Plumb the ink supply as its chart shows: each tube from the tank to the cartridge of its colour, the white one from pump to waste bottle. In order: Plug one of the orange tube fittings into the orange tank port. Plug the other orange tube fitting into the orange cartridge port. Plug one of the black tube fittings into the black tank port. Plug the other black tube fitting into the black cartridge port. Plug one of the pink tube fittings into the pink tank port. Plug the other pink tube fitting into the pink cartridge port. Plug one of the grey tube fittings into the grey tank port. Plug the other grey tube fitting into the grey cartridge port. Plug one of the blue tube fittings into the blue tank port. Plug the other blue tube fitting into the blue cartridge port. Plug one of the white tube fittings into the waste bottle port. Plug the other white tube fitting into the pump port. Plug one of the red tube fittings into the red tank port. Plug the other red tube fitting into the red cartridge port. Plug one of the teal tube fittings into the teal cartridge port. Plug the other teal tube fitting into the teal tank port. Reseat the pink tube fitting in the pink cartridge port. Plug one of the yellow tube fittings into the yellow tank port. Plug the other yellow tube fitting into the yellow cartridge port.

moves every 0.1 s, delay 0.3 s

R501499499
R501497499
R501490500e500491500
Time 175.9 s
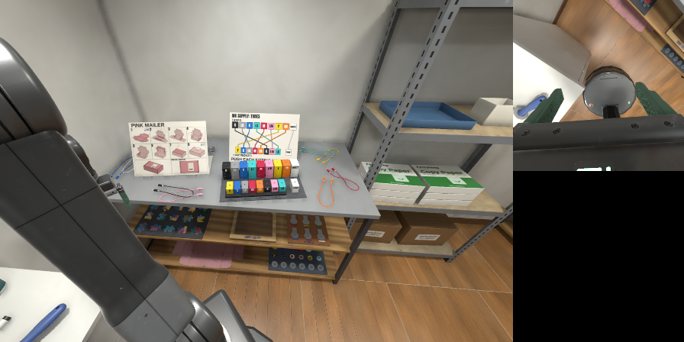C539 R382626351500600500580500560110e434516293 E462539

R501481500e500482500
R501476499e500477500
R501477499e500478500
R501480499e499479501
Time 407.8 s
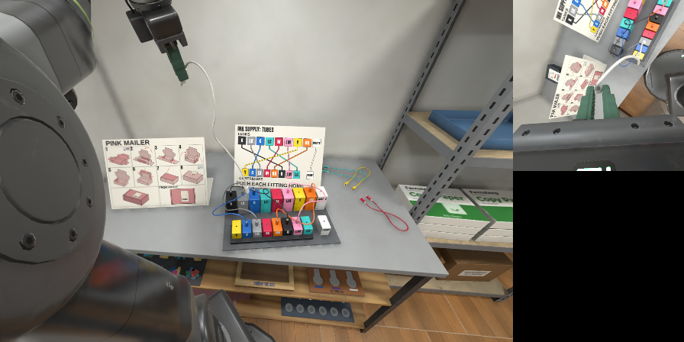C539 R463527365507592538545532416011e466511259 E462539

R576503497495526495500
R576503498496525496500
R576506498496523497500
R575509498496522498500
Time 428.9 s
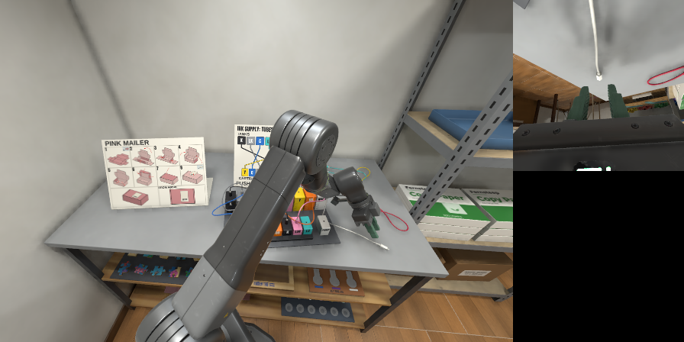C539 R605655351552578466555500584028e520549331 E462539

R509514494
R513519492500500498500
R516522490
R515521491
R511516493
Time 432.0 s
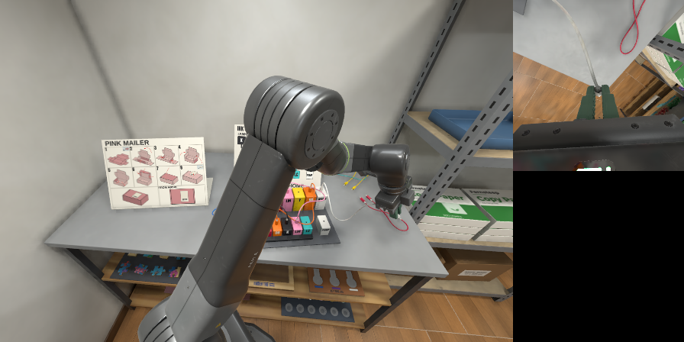C539 R604619349541591509573461556010e503524304 E462539

R438507515524502519500
R442520515522503521500
R454537512518506523500
R469551508515509524500
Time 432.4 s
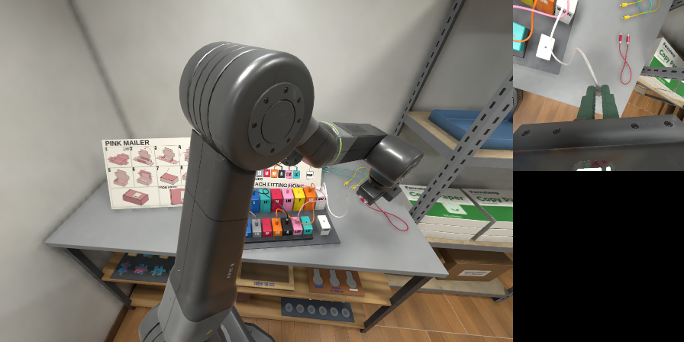C539 R584612354526587541582457539010e493517295 E462539

R483560505512511523500
R493560503509512520500
R497553506505509516500
R498541510503506511500
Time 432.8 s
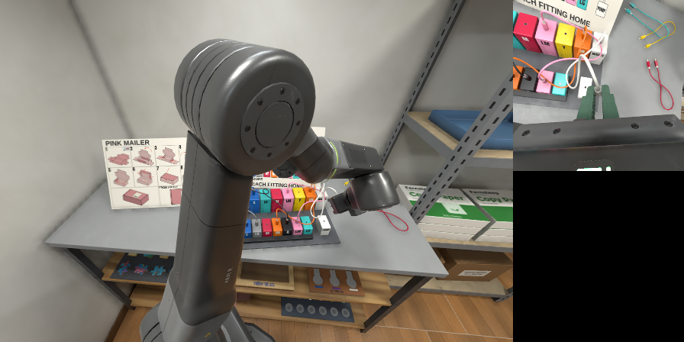C539 R565625360506577563595476520010e496518295 E462539

R498524512
R497510511501500502500
R497502507
R499501503500500500500
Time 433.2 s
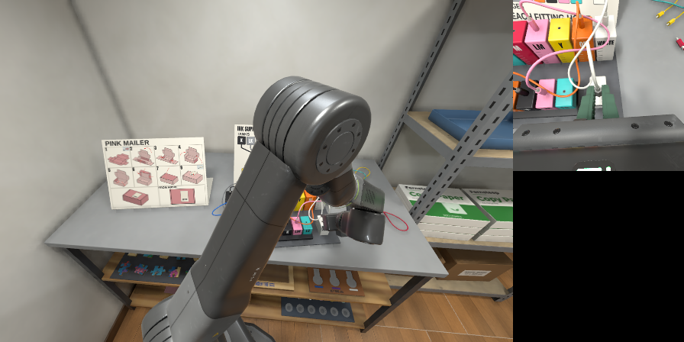C539 R563647363497571570600498506010e514528302 E462539

hold
hold
R499501500501500500500
R499502500503500500500
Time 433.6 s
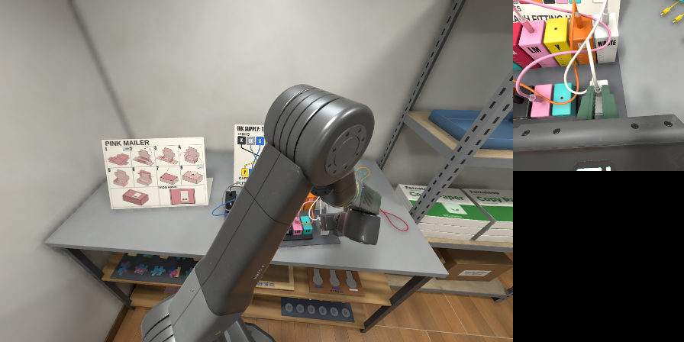C539 R563650366496570571600500505010e516530305 E462539

R499505499
R499507499
R499509500
R499511499
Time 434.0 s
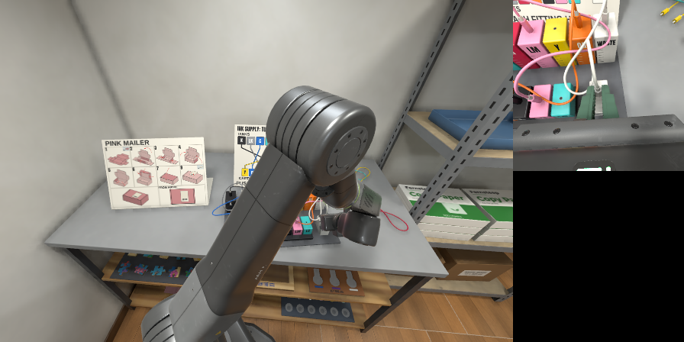C539 R563650367496569572600500505010e517531304 E462539

R499511499
R499511499
R499507499498500500500
R499506499
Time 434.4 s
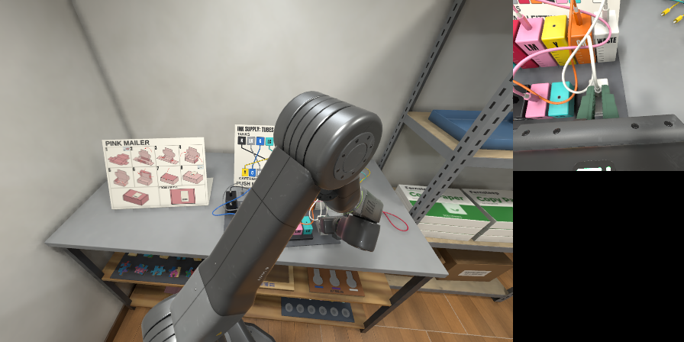C539 R563653367496567574600500506010e520533305 E462539

R499503499
R499499499
R499498499
hold
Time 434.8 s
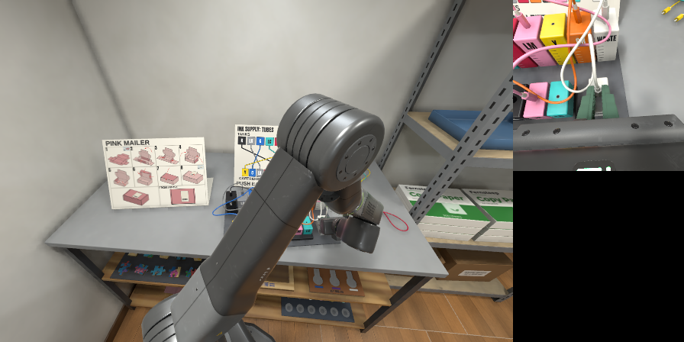C539 R563654367496567574600500505010e521533305 E462539

hold
hold
R499498499500500500511
hold
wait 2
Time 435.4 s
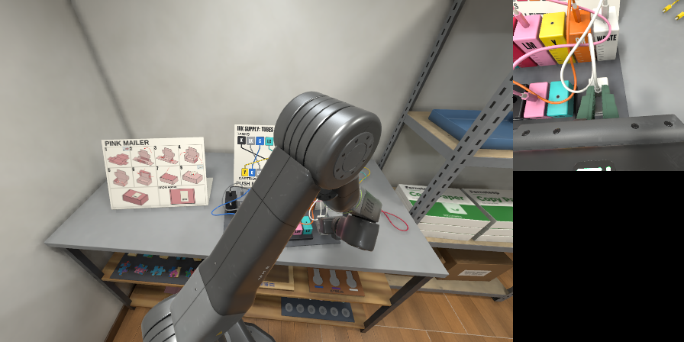C539 R563654367496568573600500505010e519533305 E462539

hold
hold
R499498498
R500493495
R499484491500502501507
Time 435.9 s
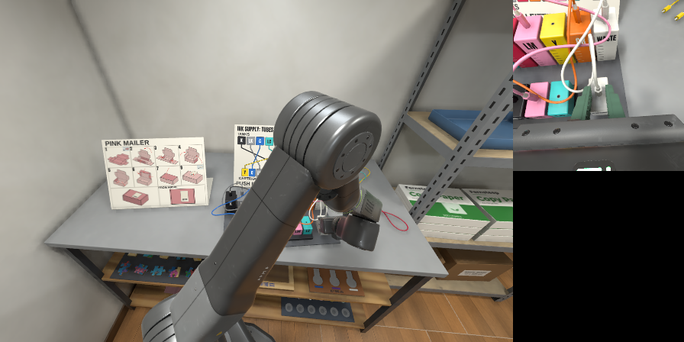C539 R563653366496568573600500505021e519532305 E462539

R498473487501506503500
R497460487504514508500
R496448491506522515500
R494441495508528522500
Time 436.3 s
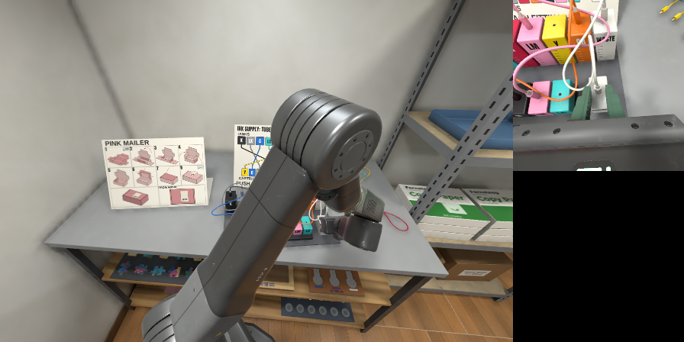C539 R563649364497568573600501503021e515528301 E462539

R493440499510531527500
R492443500513532531500
R492446502514530533500
R490449502515528534500
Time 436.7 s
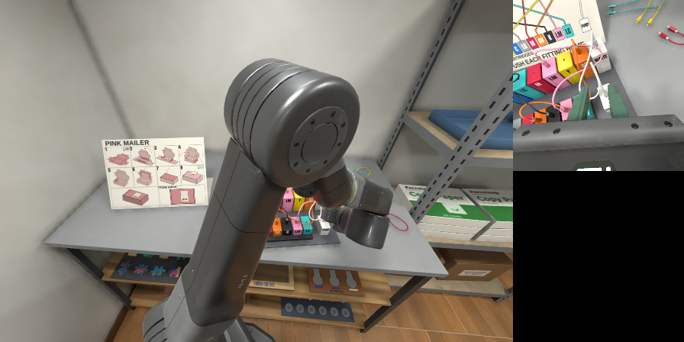C539 R562627360507561579592527471028e497518291 E462539

R487451503516526535500
R481454504516524537500
R473459506516521539500
R464470508515518541500
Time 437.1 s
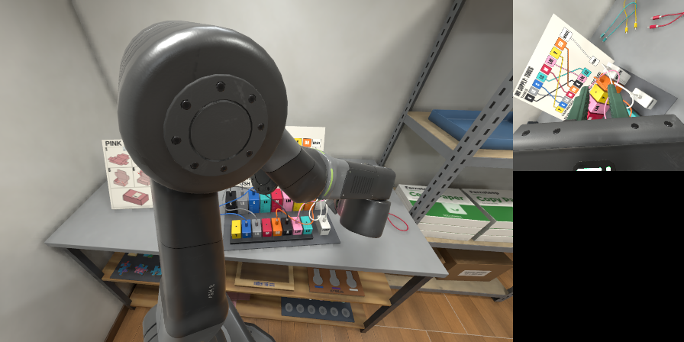C539 R559607361516551585556566450028e485513284 E462539

R457483510513515544500
R454498511510513545500
R455511510507512546500
R460524508503511546500
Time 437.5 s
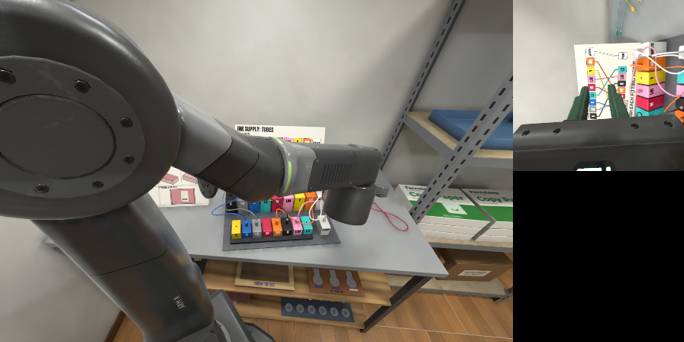C539 R548590363518540590494592460028e469510277 E462539

R467535507500511545500
R476540505497510540500
R484540503495509533500
R490532502496506523500
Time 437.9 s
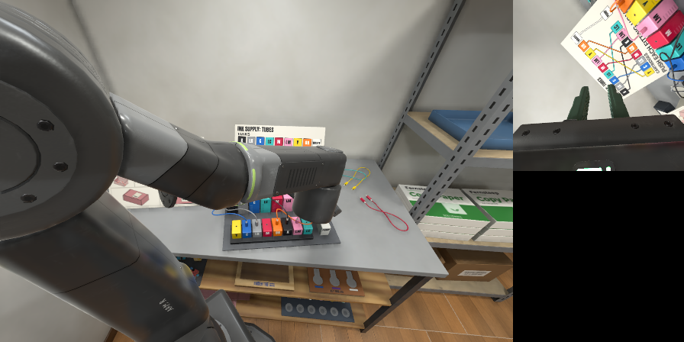C539 R530594368509539592431569478028e464510274 E462539

R493522501497503512500
R495512500
hold
hold
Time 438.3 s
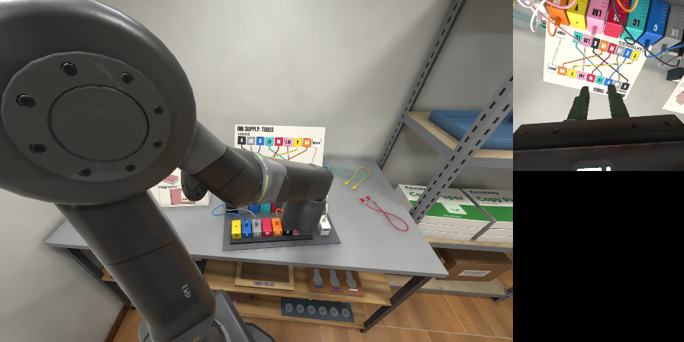C539 R523609370501545589405527487028e472511281 E462539

hold
B499498500
R499500500 B495494500
B489487500
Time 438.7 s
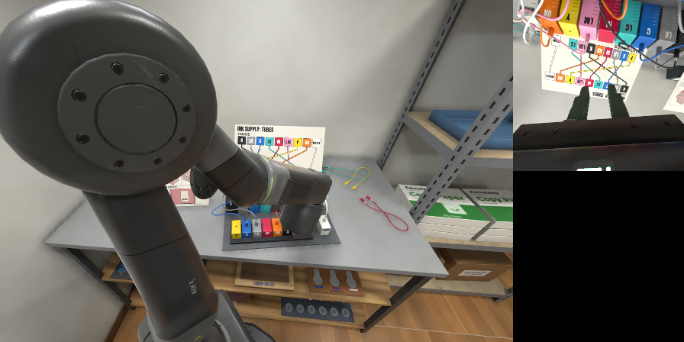C539 R522613370500546589404524487028e474511283 E462539

B482479500
B477472500
B472466499
B467460499
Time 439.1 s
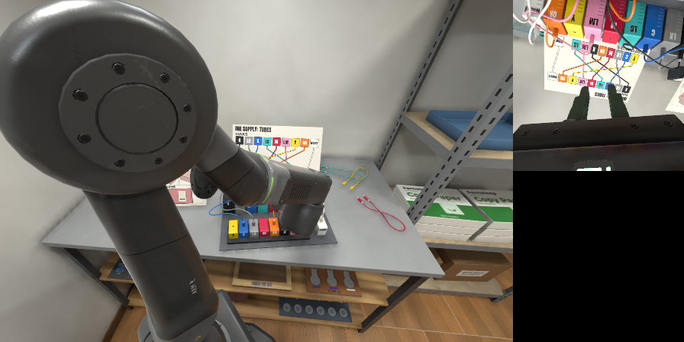C539 R522613370500546589404524487028e474511283 E462539

B463455499
B460452500
B458449500
B456447499
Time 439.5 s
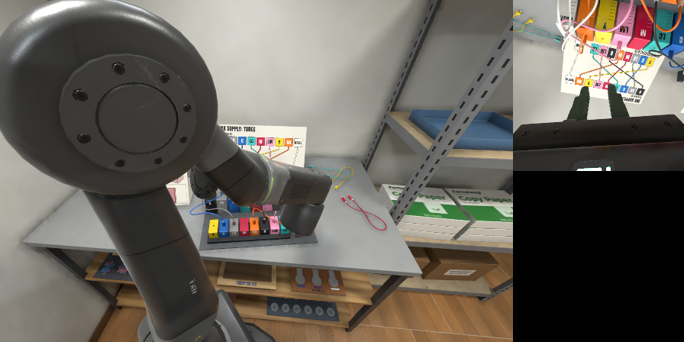C539 R522613370500546589404524487028e472511283 E462539

B455445499
B455445499
B456446500
B458448500
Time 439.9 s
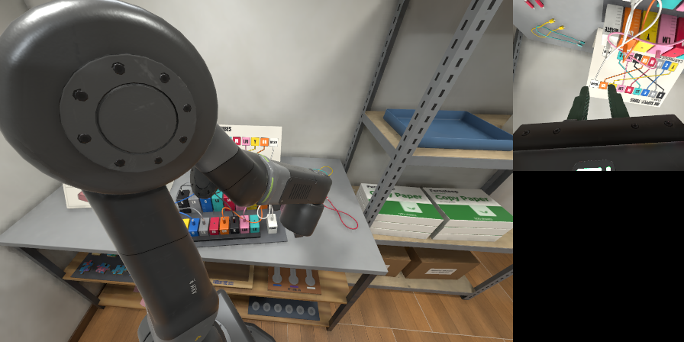C539 R522613370500546589404524487028e471511283 E462539

B460451499
B463455499
B467460500
B471466500
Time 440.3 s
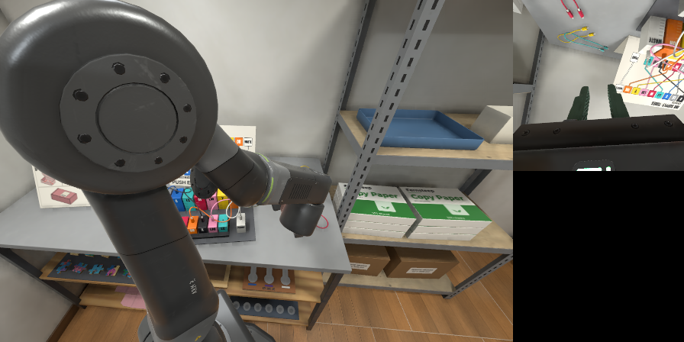C539 R522613370500546589404524487028e474511283 E462539

B476472499
B482478499
B488485500
B494492500
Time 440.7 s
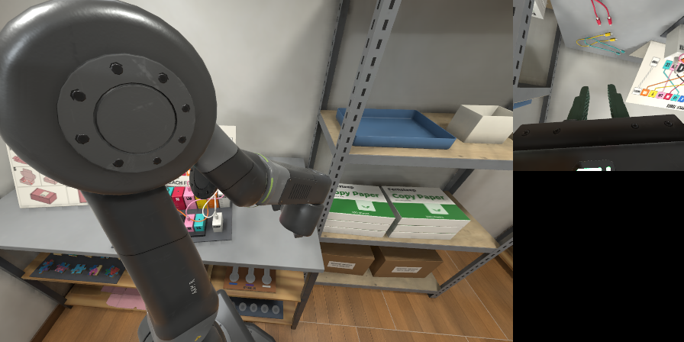C539 R521613370500546589404524487028e474511283 E462539

hold
hold
hold
hold
